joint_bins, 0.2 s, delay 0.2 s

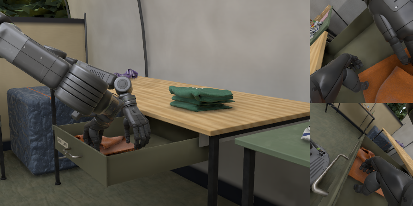R joints 53 47 -80 101 92 -41 -52, 385 -94 678, 1 12 -99, 3 99 12, 50, tips 15 14 124, 21 79 125, 4 80 125, -12 80 122, -28 81 109. L joints 74 -5 -96 37 108 -50 -58, 547 -95 678, 0 9 -100, -4 99 9, 50, tips 15 -14 124, 21 -79 125, 4 -80 125, -13 -80 122, -27 -82 109. Torso joints 232. Base. Camera -80 -1216 1062, 54 83 -18, 84 -55 0

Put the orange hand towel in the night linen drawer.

127 127 128 126 129 128 126 133 128 128 128 128 128 128 128 128 128 128 128 128 128 128 128 126 126 129 122 128 127 124 134 128 128 128 128 128 128 128 128 128 128 128 128 128 128 128 128 128 128 128
